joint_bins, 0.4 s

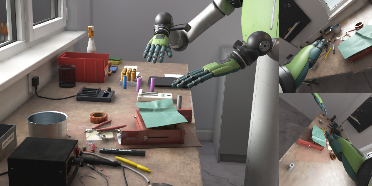R joints 32 34 -33 112 53 -65 -4, 536 -94 184, 15 17 -97, 65 72 23, 29, tips 55 104 74, 27 143 97, 4 153 102, -18 145 98, -40 123 85. L joints 34 45 -24 92 55 -57 -3, 644 311 182, 22 -8 -97, -90 36 -24, 30, tips 56 -104 74, 27 -143 97, 4 -154 102, -17 -145 97, -40 -123 85. Camera 1429 1231 529, -50 -82 -27, -86 51 3

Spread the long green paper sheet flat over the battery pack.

done
